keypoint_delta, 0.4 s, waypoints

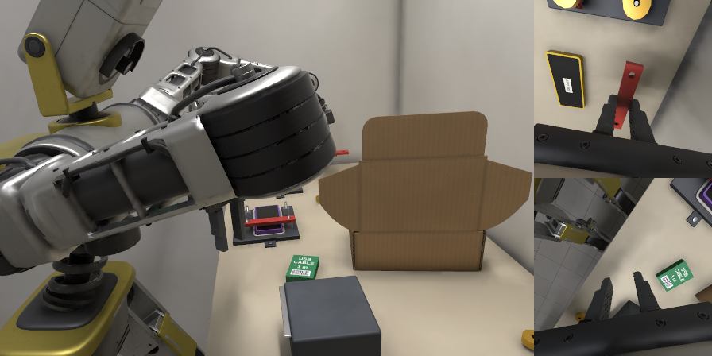R -89 311 560, 0 100 0, 62 0 78, 32. L 151 341 1102, 25 97 -1, 4 0 100, 19. Base. Camera 423, -3 35 94, 100 9 0

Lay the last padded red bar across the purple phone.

R500500500 L436490408502501478490500495 B500500500
